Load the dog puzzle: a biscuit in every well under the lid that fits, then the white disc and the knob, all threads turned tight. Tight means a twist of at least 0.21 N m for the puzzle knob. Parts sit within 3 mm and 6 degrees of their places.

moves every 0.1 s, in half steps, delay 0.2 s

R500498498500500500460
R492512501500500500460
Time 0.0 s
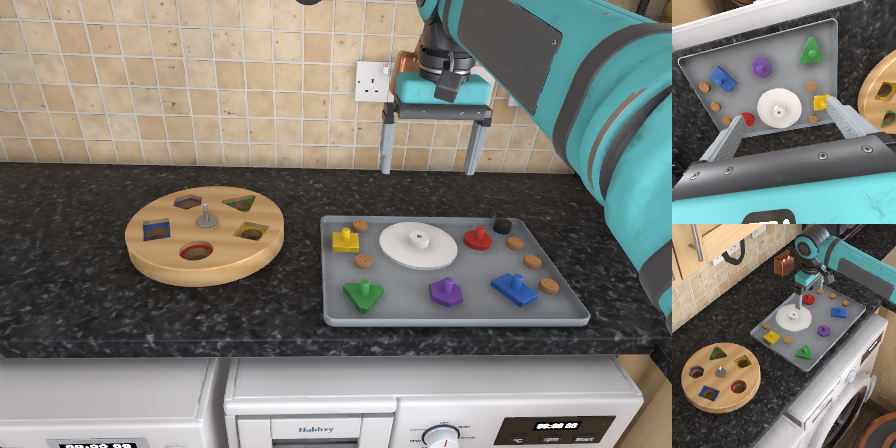C533 R536571393500600500400500493110

R477536507500500500460
R458564515500500500460
R443586521500500500474
R435598524
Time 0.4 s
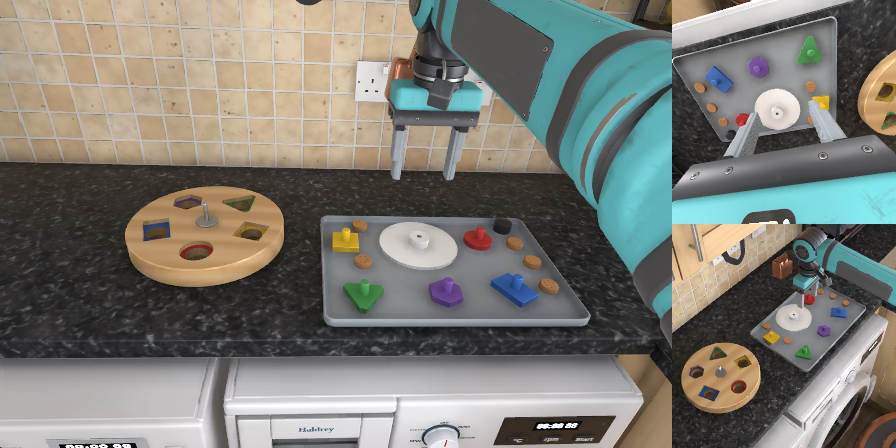C533 R533576394500600500400500494045

R435604524
R443604521
R454604514
R471592508
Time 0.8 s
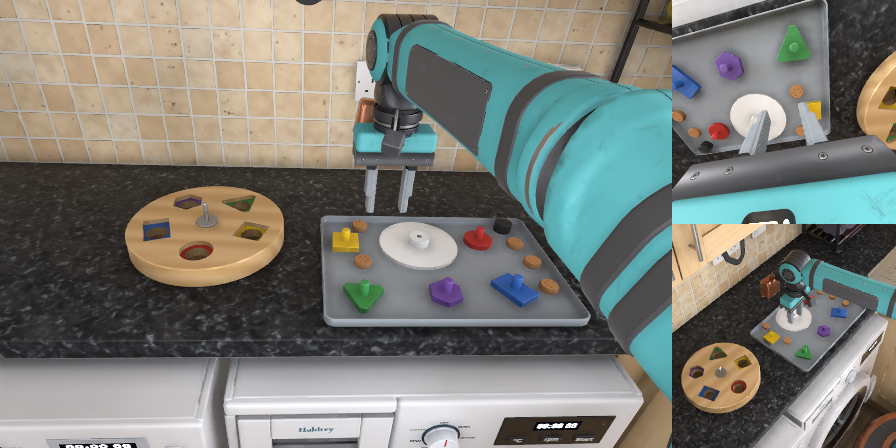C533 R521595399501600499400500493040

R483576504
R494548501
R500524498
hold
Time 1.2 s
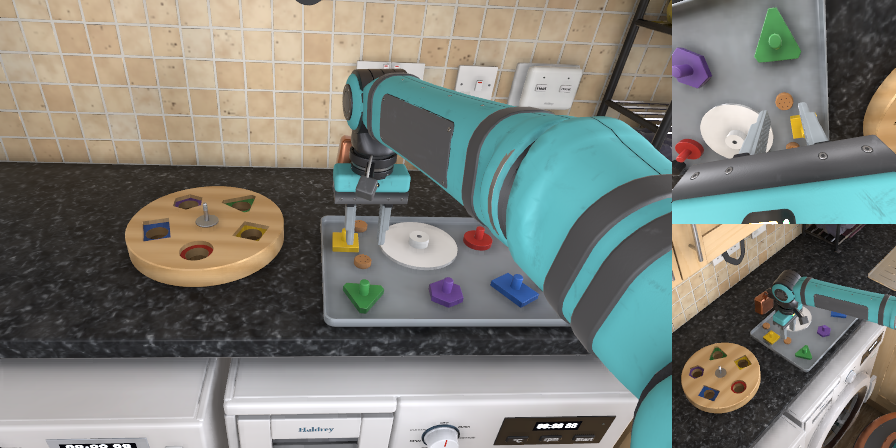C533 R517609400500600499400500493040

R502498498
hold
hold
hold
R500496498
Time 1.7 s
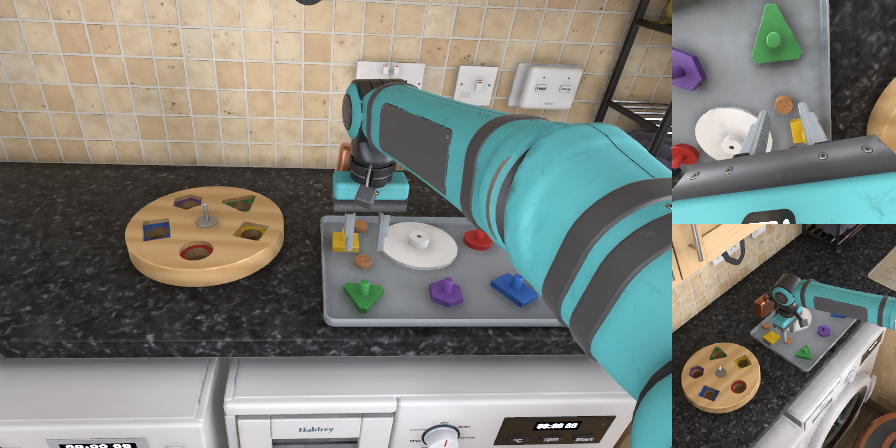C533 R517610400500600500400500493040

R500494496
hold
hold
hold
R500502498
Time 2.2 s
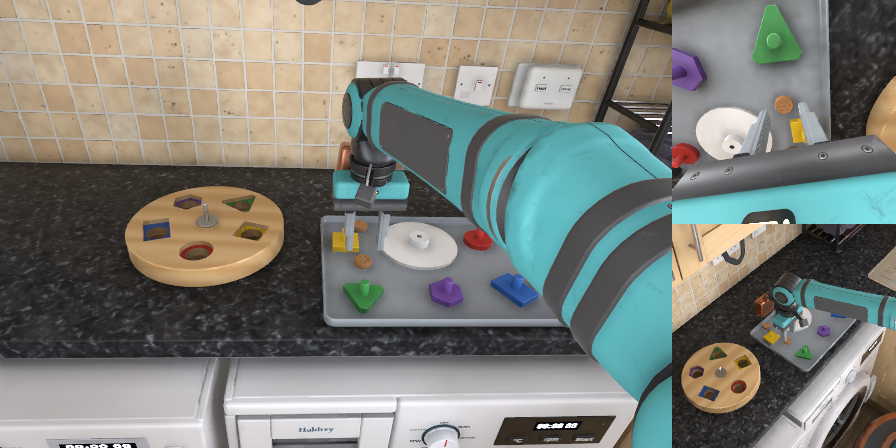C533 R517610400500600500400500493040

R502518500
R502534502
R502542502
R500536498
R500520498502500500500
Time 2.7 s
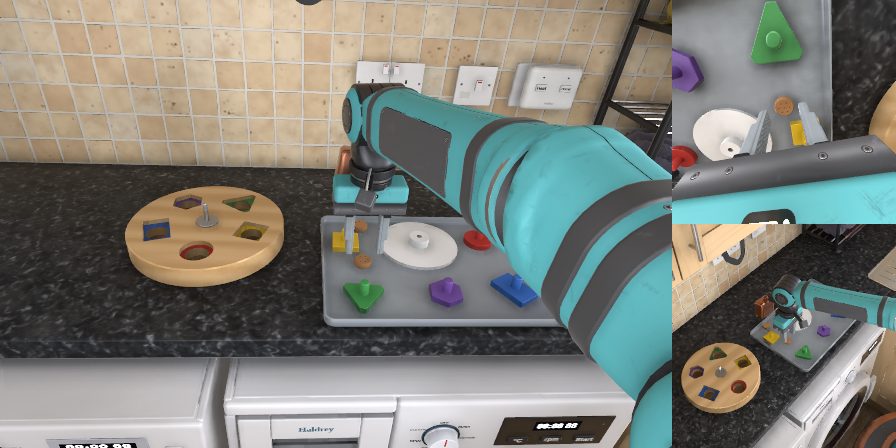C533 R517614400500600500400500493040

hold
hold
hold
R500498498500500500485
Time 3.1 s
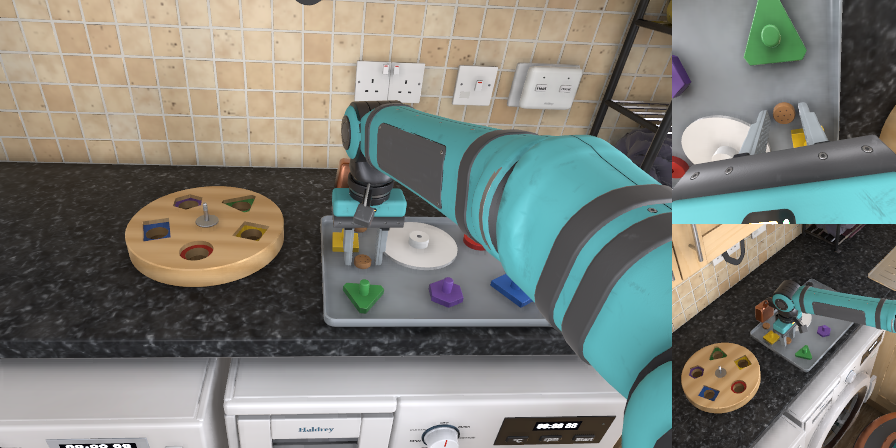C533 R517618400500600500400500493040

hold
hold
hold
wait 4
R500480498
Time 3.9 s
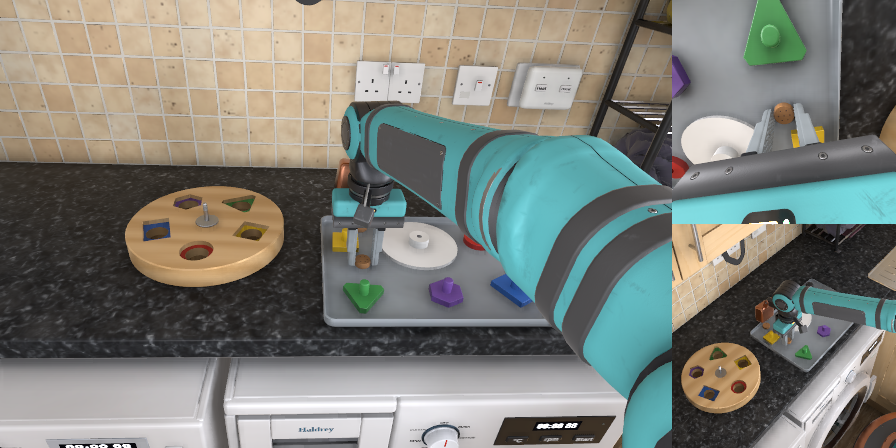C533 R517618400500600500400500493027

R498450498
R475432503
R434438512
R395458521
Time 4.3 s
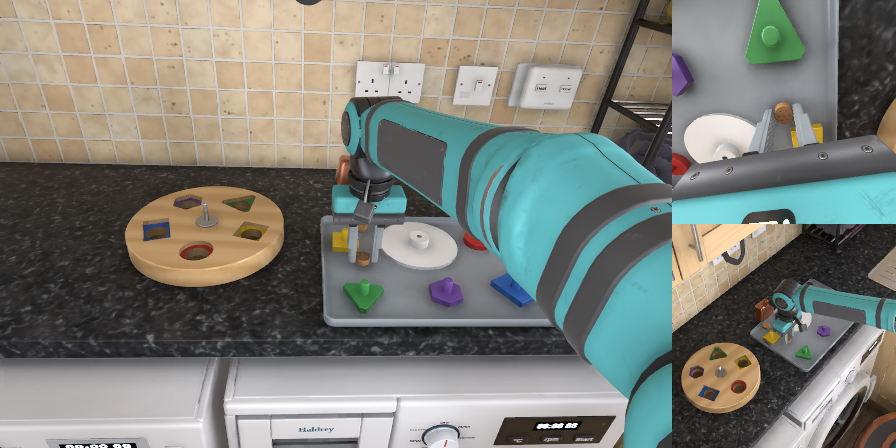C533 R517613400500600500400500493026

R372474525
R368484524
R366490524
R370496524
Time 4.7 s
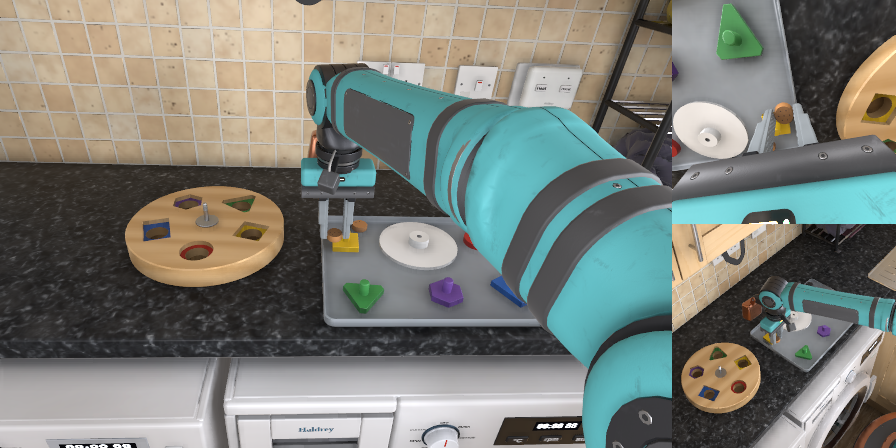C533 R499606404501600500400501493026

R374502525
R397512520
R430526512
R465528504
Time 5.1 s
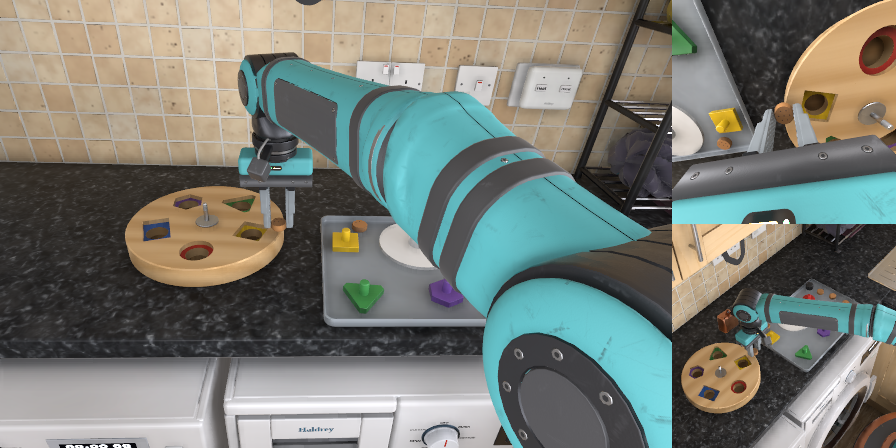C533 R476606409501600500400501493026

R488518501
hold
hold
hold
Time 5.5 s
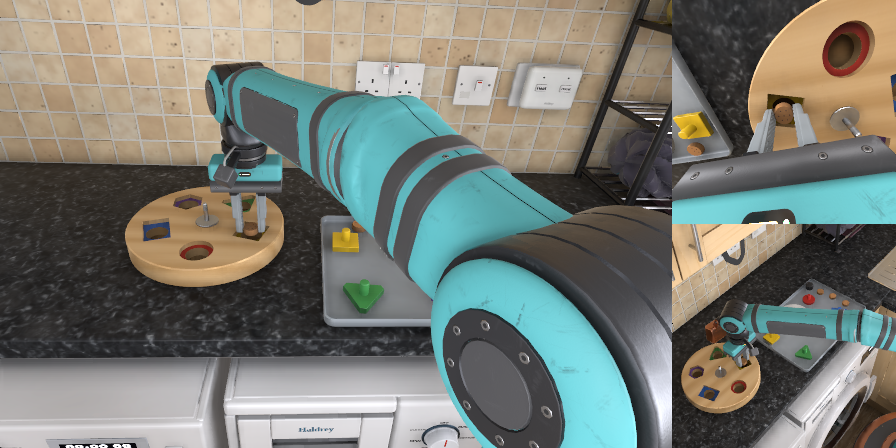C533 R469610410500600500400500493026

R502496498500500500514
hold
hold
hold
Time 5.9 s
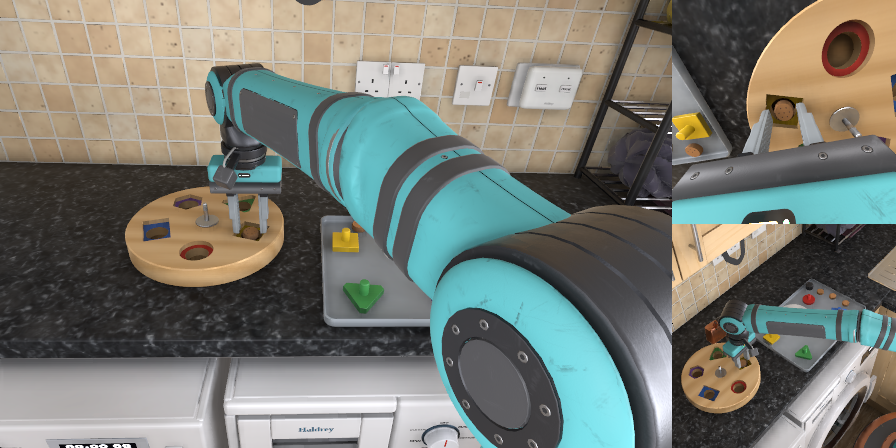C533 R469610410500600500400500493040

R506496499
R520482504
R539470511
R572470523
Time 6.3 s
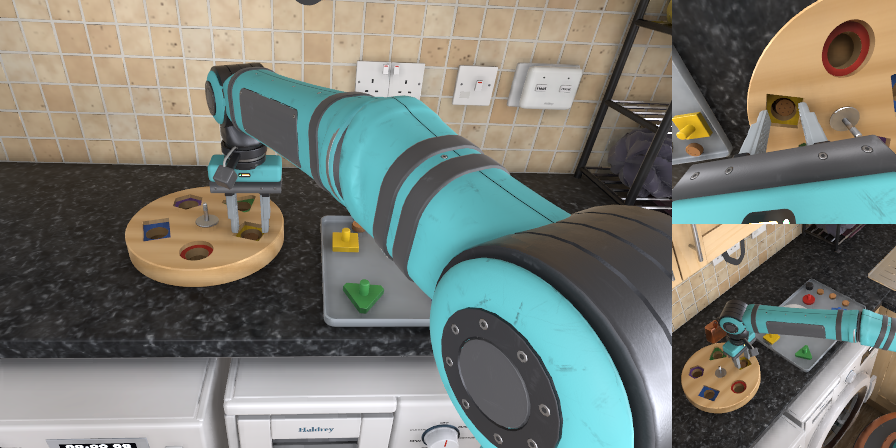C533 R470609410500600500400500493040

R599480532
R616490540
R622496543
R622498541
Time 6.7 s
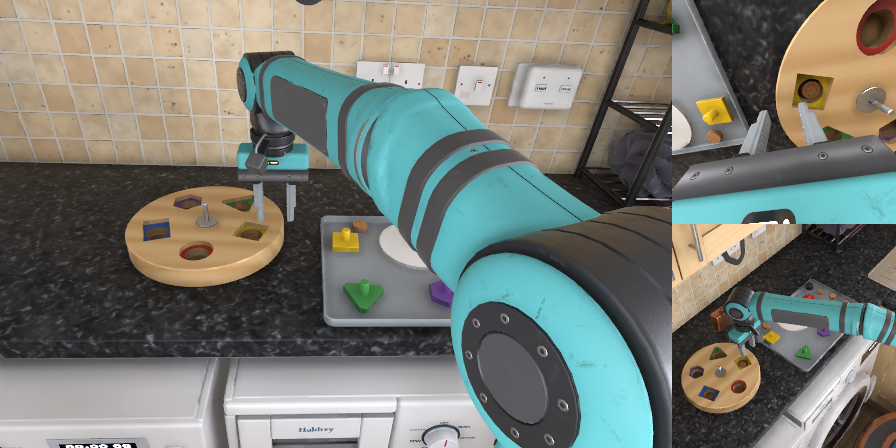C533 R484606416500600500400500493040

R622500541
R616502538
R608506538
R581516528
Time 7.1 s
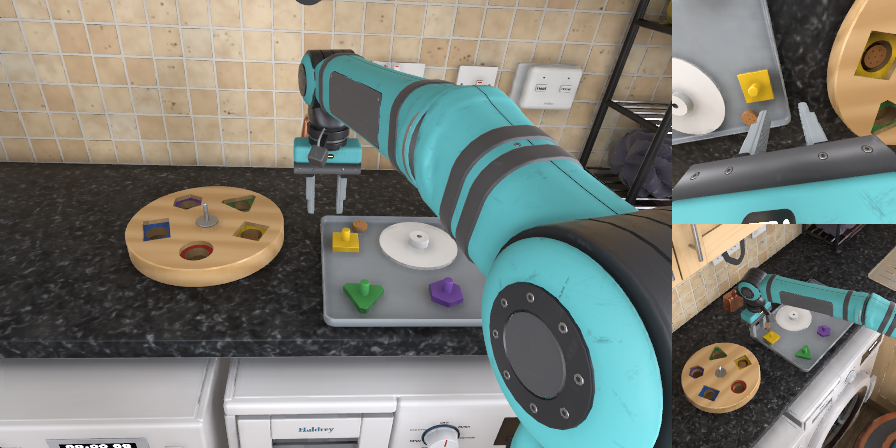C533 R506606423500600500400500493040

R554522519
R525518507
R512508501
hold
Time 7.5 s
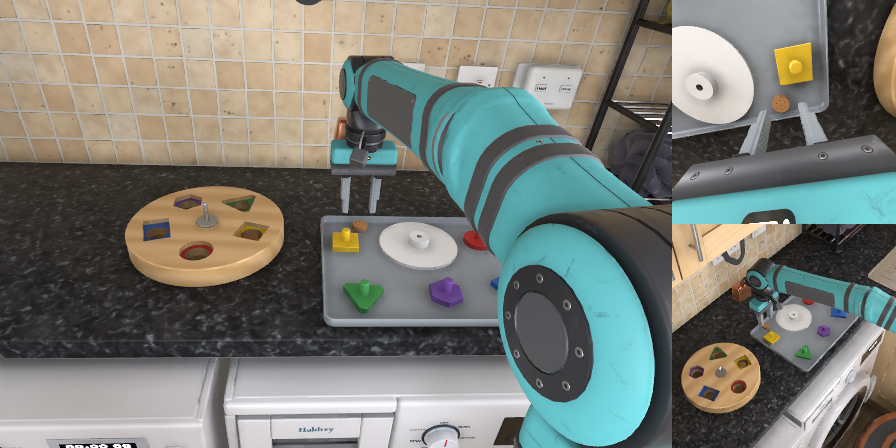C533 R517610428500600500400500493040

hold
hold
R498518498
R498534498
R500542498
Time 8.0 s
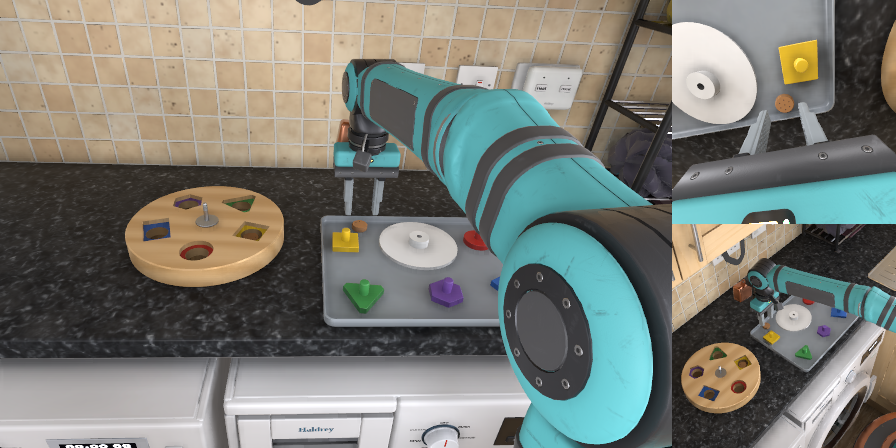C533 R517611428500600500400500493040

R500536498
R502522498
hold
hold
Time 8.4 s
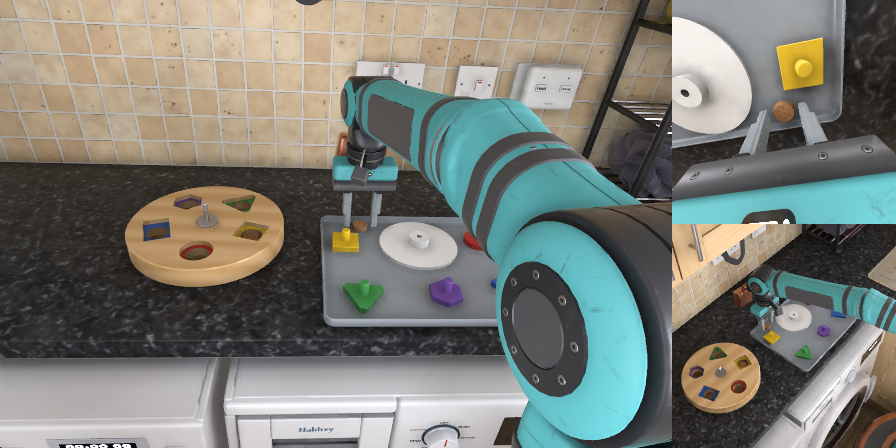C533 R517618428500600500400500493040

R500496498
hold
R500496498500500500485
hold
hold
R500498498
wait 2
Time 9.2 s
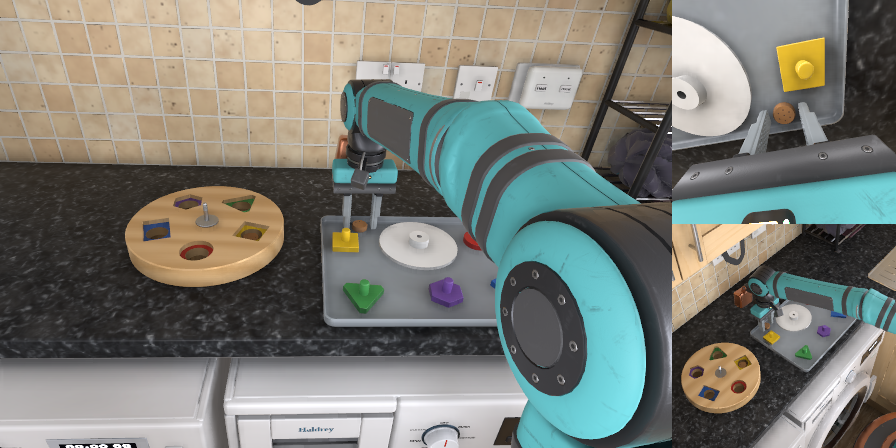C533 R517618428500600500400500493040

hold
hold
R500492498
R500468498
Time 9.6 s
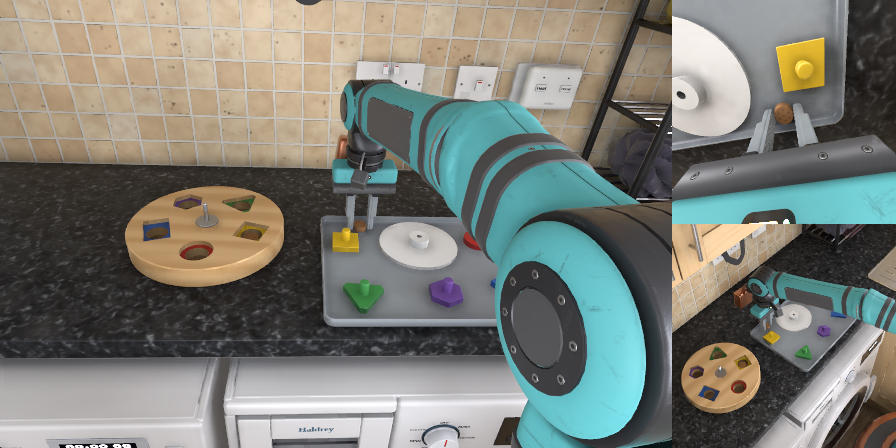C533 R517618428500600500400500493026

R492442499
R459434503
R419446506
R388466510
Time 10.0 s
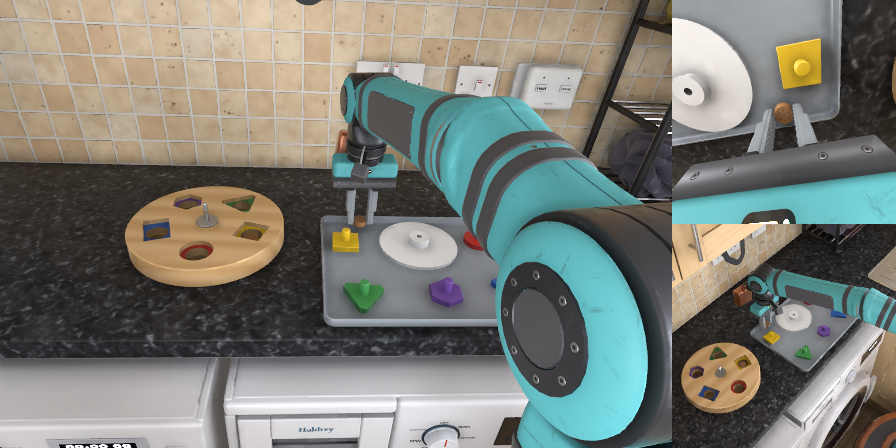C533 R516612428500600500400500493026

R376478511
R374486511
R374492511
R374494511
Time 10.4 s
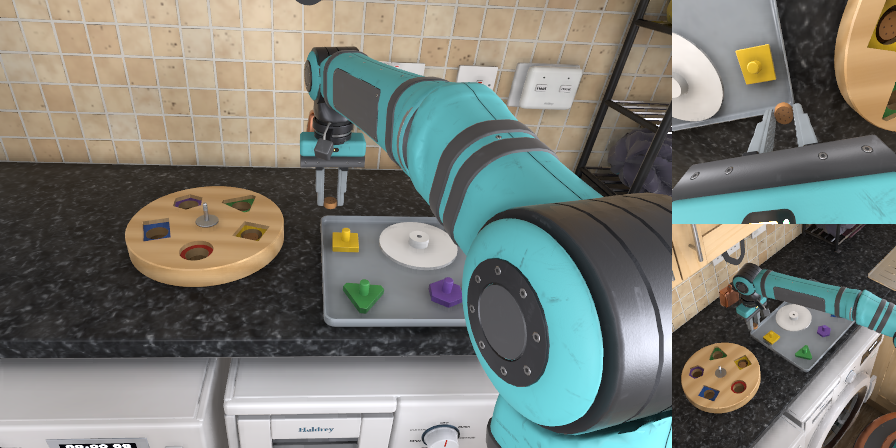C533 R497606430501600500400501493026

R374496511
R378498511
R390504511
R421518506
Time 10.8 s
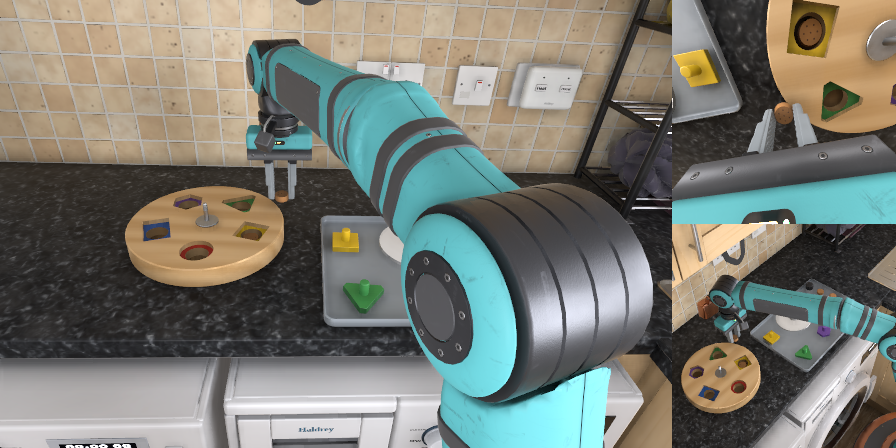C533 R474605432501600500400501493026

R453528502
R484524500
hold
R500500498502500502500
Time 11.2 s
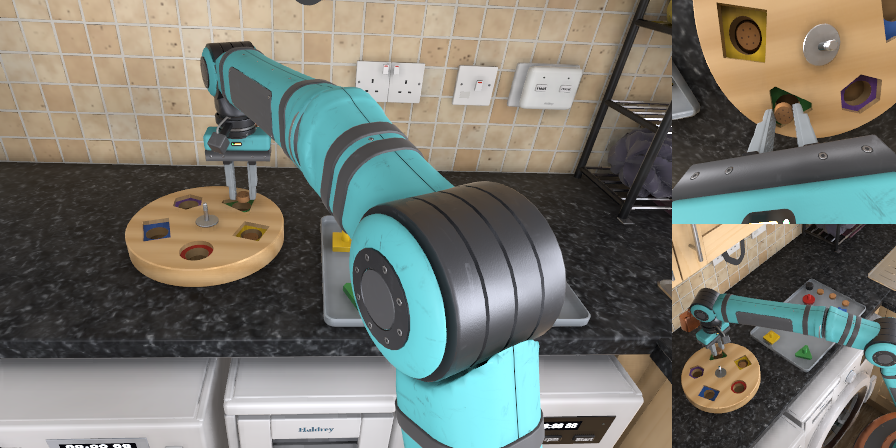C533 R460609433501600500400501493026

hold
hold
R502496498500500500515
hold
